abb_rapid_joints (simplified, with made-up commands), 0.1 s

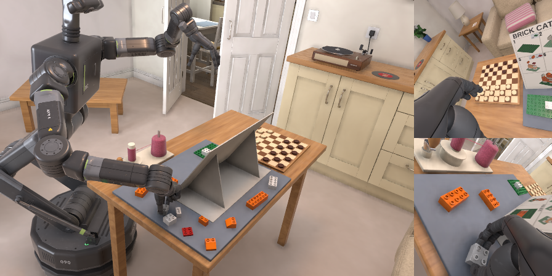R joints 50 60 -42 68 105 -82 -87, 477 -416 33, 0 0 -100, 13 99 0, 28, tips 15 23 124, 24 65 125, 7 66 125, -10 40 65, -22 39 59. L joints 98 23 -52 93 56 -110 52, 558 100 384, 0 0 -100, -100 0 0, 96, tips 15 12 123, 21 -106 124, 4 -106 125, -13 -107 122, -28 -104 102. Torso joints 207. Base. Camera 602 -1256 785, 0 87 -49, 100 4 8
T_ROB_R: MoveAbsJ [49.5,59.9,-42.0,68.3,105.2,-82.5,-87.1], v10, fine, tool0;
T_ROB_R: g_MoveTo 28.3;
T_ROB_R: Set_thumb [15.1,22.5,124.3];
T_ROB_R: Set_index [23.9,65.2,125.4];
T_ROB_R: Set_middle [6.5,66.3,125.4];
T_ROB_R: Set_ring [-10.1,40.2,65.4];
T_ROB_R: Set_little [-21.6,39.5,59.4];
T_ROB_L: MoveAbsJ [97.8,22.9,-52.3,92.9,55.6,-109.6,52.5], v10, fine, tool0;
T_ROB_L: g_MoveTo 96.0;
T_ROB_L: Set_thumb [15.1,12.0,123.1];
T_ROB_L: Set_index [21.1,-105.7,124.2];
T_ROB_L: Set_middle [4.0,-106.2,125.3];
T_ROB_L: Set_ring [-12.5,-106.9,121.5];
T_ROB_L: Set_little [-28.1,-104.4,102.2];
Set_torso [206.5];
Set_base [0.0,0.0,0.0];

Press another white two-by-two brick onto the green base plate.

T_ROB_R: MoveAbsJ [49.4,60.2,-41.8,68.8,105.3,-82.3,-86.3], v20, fine, tool0;
T_ROB_R: g_MoveTo 12.6;
T_ROB_R: Set_thumb [16.2,35.4,121.4];
T_ROB_R: Set_index [23.1,58.9,124.0];
T_ROB_R: Set_middle [5.7,63.2,123.5];
T_ROB_R: Set_ring [-10.1,40.2,62.7];
T_ROB_R: Set_little [-20.6,39.5,56.4];
